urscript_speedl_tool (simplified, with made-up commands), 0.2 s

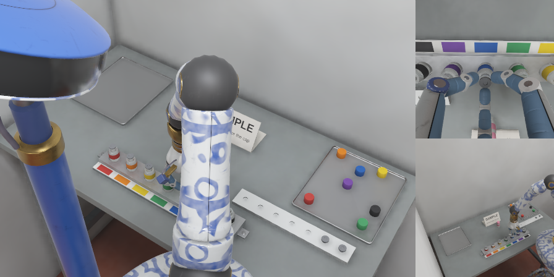R -56 1062 856, 0 100 0, -44 0 90, 21, tips 0 -19 146, 17 9 146, -15 9 146. Base. Camera 1134, 0 72 69, 100 0 0

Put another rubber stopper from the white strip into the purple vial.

speedl(in_tool([-0.024, -0.028, -0.082, 0.00, 0.00, 0.00]), a=5)
rq_move(210)
set_thumb([0.000, 0.000, 0.000])
set_index([0.000, 0.000, 0.000])
set_middle([-0.005, 0.002, 0.000])
set_base([0.000, 0.000, 0.00])
